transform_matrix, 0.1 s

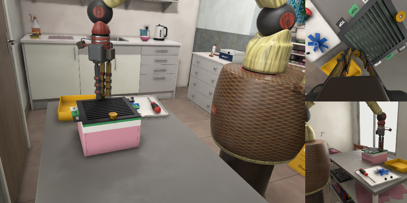R 666 81 152, 0 0 -100, 29 96 0, 34. Camera 510 848 434, -4 -93 -37, -100 2 7
matrix: -0.956 0.292 -0.005 0.666 0.292 0.957 0.002 0.081 0.005 0.001 -1.000 0.152; gripper: 0.034

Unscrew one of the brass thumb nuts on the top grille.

matrix: -0.707 0.707 -0.004 0.666 0.707 0.707 0.003 0.081 0.005 -0.001 -1.000 0.151
